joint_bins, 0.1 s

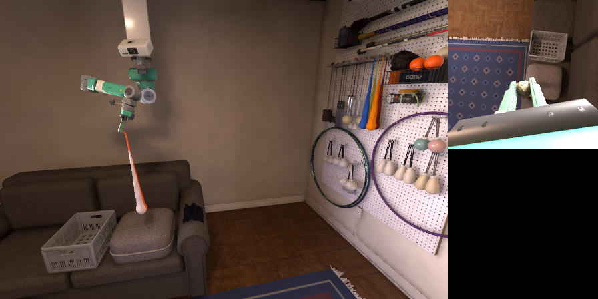R joints 70 104 -94 127 81 -96 -44, 390 -148 1348, 8 -42 -91, -98 -17 0, 26. Torso joints 458. Base. Camera 1691 61 1552, -92 30 -27, 31 95 -2

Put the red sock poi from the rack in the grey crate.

128 128 128 129 128 128 128 0 128 126 104 120
